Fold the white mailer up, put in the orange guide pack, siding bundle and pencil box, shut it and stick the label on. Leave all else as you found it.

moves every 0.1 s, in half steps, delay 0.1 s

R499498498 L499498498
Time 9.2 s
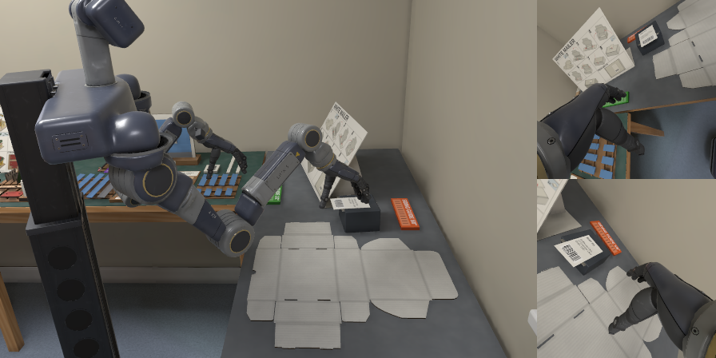C524 R544642540500600500595500533096t515488623i521606624m504606625r487607622l472604602e470637494 L459641598500600500405500467096t515512623i521394624m504394625r487393622l472396602e383647588

R499494498 L499492498e501494502
R498480496e500480500 L498480496e500480500
R498464496e500466500 L498464496e500466500
R498454496e503458501 L499454498e502458504
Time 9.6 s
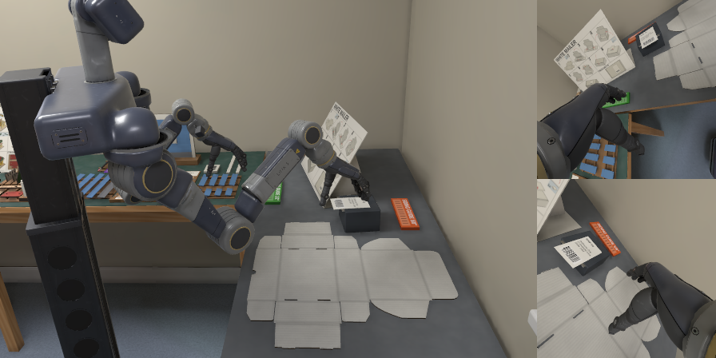C524 R544637539500600500595500533096t515488623i521606624m504606625r487607622l472604602e470633494 L459637598500600500405500468096t515512623i521394624m504394625r487393622l472396602e383643588

R499456498e502456499 L499456498e501456502
R499466498e499464498 L499466498e497464495
R499482498e497480499 L499482498e499480494
L498494496e500496500
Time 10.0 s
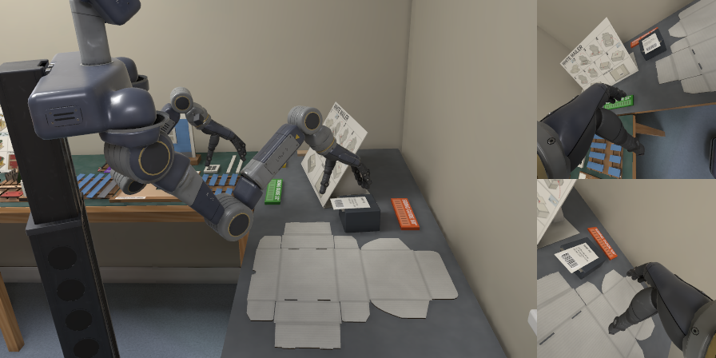C524 R544630540500600500595500533096t515488623i521606624m504606625r487607622l472604602e470625494 L459630598500600500405500467096t515512623i521394624m504394625r487393622l472396602e383636588

hold
hold
hold
B500501498
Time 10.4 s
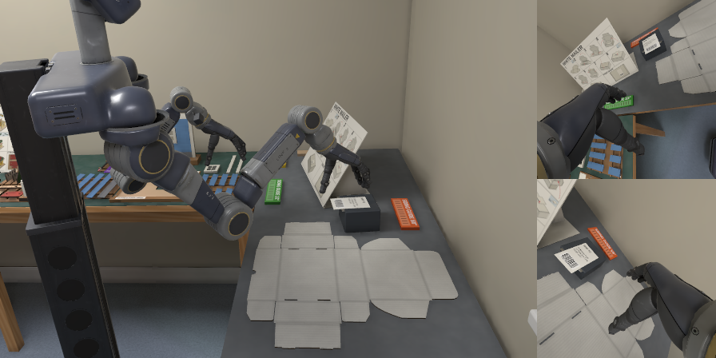C524 R544630540500600500595500533096t515488623i521606624m504606625r487607622l472604602e470626494 L459630598500600500405500467096t515512623i521394624m504394625r487393622l472396602e383636588

B500504489
B499509474
R497498499 B499514458
B499518445
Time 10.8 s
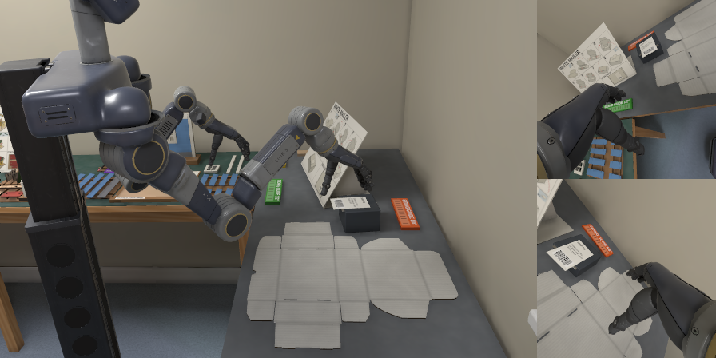C524 R545630532500600500597500525096t515488623i521606624m504606625r487607622l472604602e468626492 L465629596500600500403500475096t515512623i521394624m504394625r487393622l472396602e388636592

B499521437
B499523433
B499523434
B500521438
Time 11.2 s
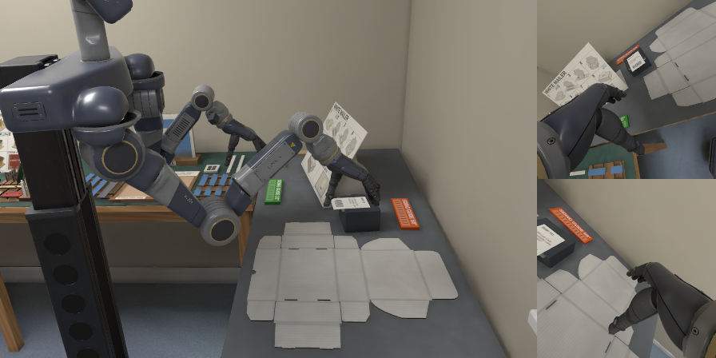C524 R545630512500600500600500506096t515488623i521606624m504606625r487607622l472604602e461626488 L479630591500600500400500494096t515512623i521394624m504394625r487393622l472396602e404636602

B500518446
B499514458
B499508474
B500503489
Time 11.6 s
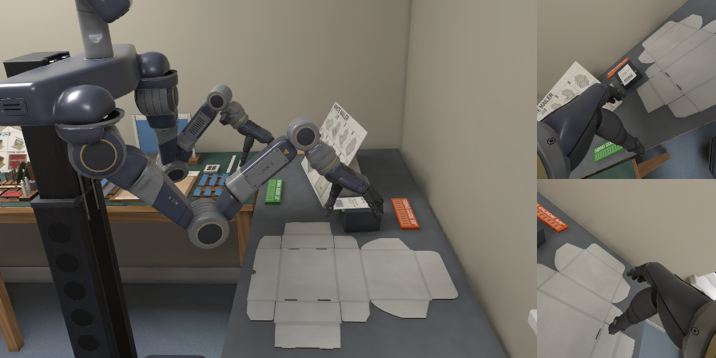C524 R544630499500600500600500493096t515488623i521606624m504606625r487607622l472604602e457626486 L488630586500600500400500507096t515512623i521394624m504394625r487393622l472396602e413636606

hold
hold
hold
hold
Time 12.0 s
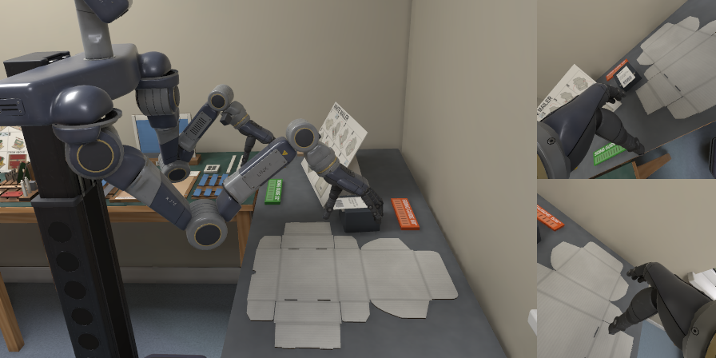C524 R543630497500600500600500492096t515488623i521606624m504606625r487607622l472604602e457626486 L489630585500600500400500508096t515512623i521394624m504394625r487393622l472396602e415636606

hold
hold
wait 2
Li499500500m500507500r500502500
Li497500500m500533494r500520501l501508504
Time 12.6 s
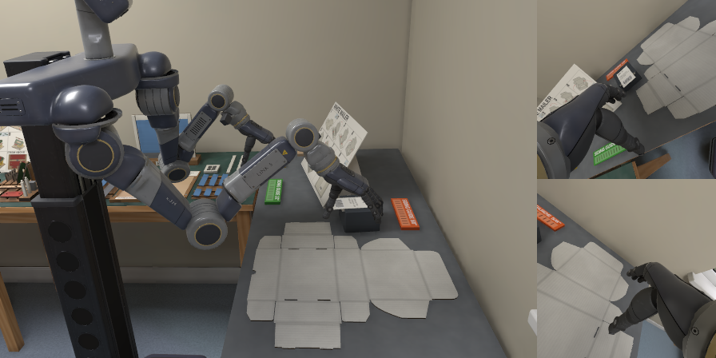C524 R543630498500600500600500492096t515488623i521606624m504606625r487607622l472604602e457626486 L489630585500600500400500508096t515512623i521394624m504394625r487393622l472396602e415636606

Li495500500m501555473r501552487l503537506
Lm502549457r502561457l507560486
Li497500500m502525462r502539448l506551460
Lm501507480r502512463l506523456
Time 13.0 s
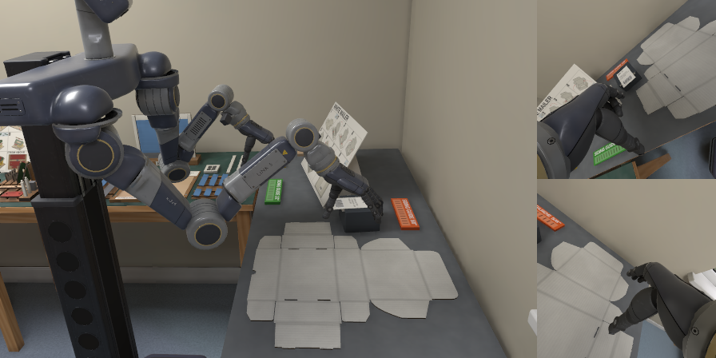C524 R543630498500600500600500492096t515488623i521606624m504606625r487607622l472604602e457626486 L489630585500600500400500508074t515512623i516396624m505450598r489448604l473438606e415636606

Lm500502493r501501489l501503473
Lm500500495r500500498l500500490
Lm500500496r500500498l500500496
Ri499500500m500493500r500499500 Lr500499497
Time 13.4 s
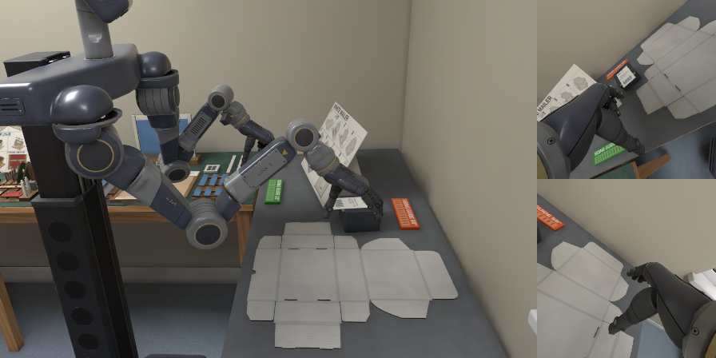C524 R543630498500600500600500492096t515488623i521606624m504606625r487607622l472604602e457626486 L489630585500600500400500508072t515512623i515395624m506456576r490460569l479461561e415636606

Ri497500500m500467494r500480501l501492504 Lr500500498
Ri495500500m501445473r501448487l503463506 Lr500500499
Rm502451457r502439457l507440486
Ri497500500m502475462r502461448l506449460
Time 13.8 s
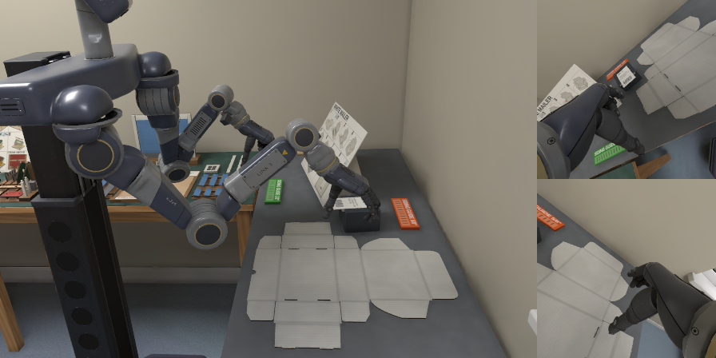C524 R543630498500600500600500492078t515488623i517605624m505558607r488565615l473577609e457626486 L489630585500600500400500508072t515512623i515395624m506457574r490460567l479461560e415636606

Rm501493480r502488463l506477456
Rm500498493r501499489l501497473
Rm500499495r500500498l500500490
R493500499t500504501i500492501m500500496r500500497l500500496 L500500496t500496501i500508501
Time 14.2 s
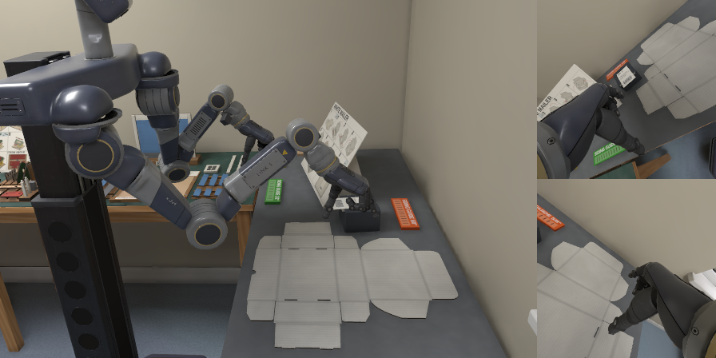C524 R543630498500600500600500492072t515488623i515605624m506543578r490540570l479539562e457626486 L489630585500600500400500508072t515512623i515395624m506457574r490460567l479461560e415636606

R471508494t500512501i500484500 L509504482t500488501i500515501
R442516490t500513501i500485496 L523510465t500488501i500508501
R414524486t500511498i500486487 L536516445t500494500i500505500
R394532482500498500500t500510493i501489484 L546522429500498500500t500495500
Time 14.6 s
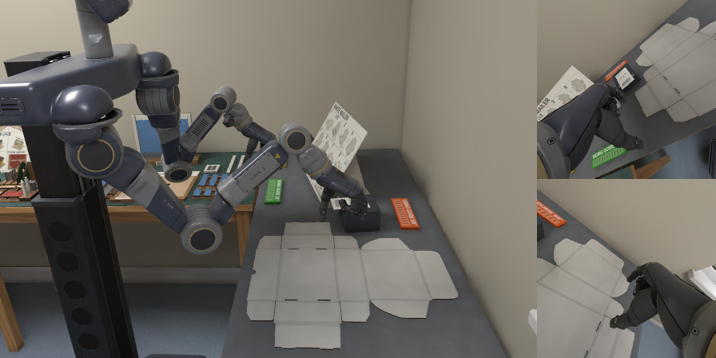C524 R537632497500600500600500492053t515499624i515589623m506544574r490540566l479539560e452630484 L492631582500600500400500508055t515502624i515407625m506457574r490460567l479461560e418636607

R384534480t500512485i500497493 L552524422t500491501i500511501m500500499r500500499l500500499
R380534481t500511486i500499497 L553524421t500498500i500501500m501500500l501500500
R383534482t500509499i501493496m500500499r500501499l500500499 L552522427i500498500m500500501
R392534483501498502500t500498502i501498497m501500500l500501500 L546520434501498497500m500500501l500500501e561488493
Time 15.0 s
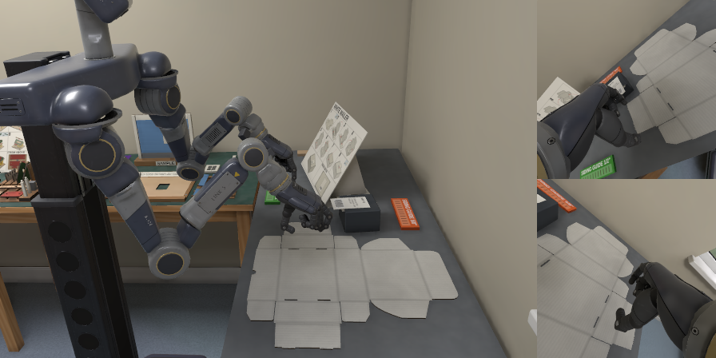C524 R510640492501600500600499493031t516515610i516579610m506544574r490540566l479539560e426643475 L505637564499600500400499507046t515496625i515412626m506457574r490460566l479461559e436634606

R414526488t500500499i500499500m501500500 L536516450e546488494
R441516493t500500493i499503500m500500501r500500501l500500501 L523510465e530494493
R470508497t500501495 L510504484e514498496
Rt500500497
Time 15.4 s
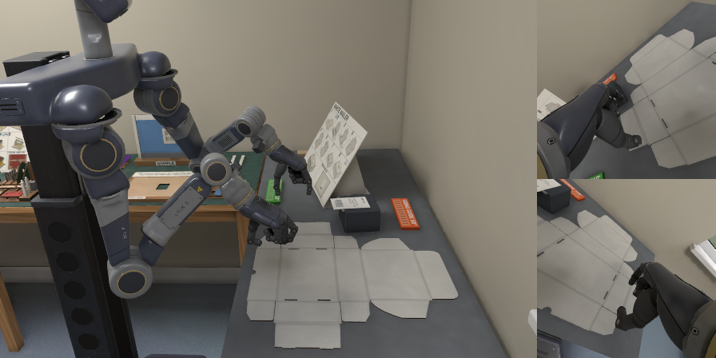C524 R493645490500600500600500494029t516516609i516577608m507544574r490541566l478539560e413645468 L512640554500600501400500506049t515497624i515410626m506457575r490460566l479461560e443632605

L498500501
hold
hold
hold
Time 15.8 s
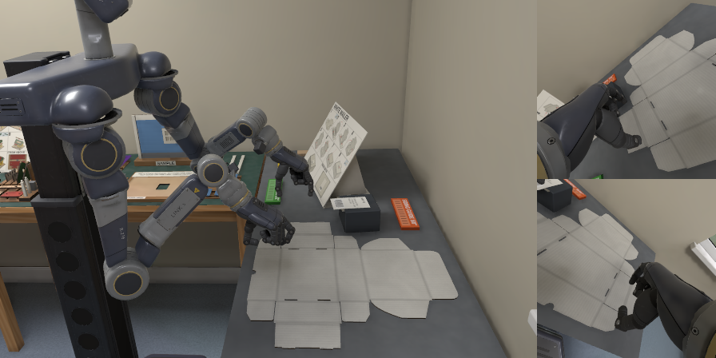C524 R493645490500600500600500494030t516516607i516578607m506544575r490540566l478539560e413645468 L512640554500600500400500506049t515497624i515410626m506457575r490460566l479461560e443632605

L496498497
R496500497 L495498498
hold
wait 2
R495504504 L506506493500514500500t500496496i500504494
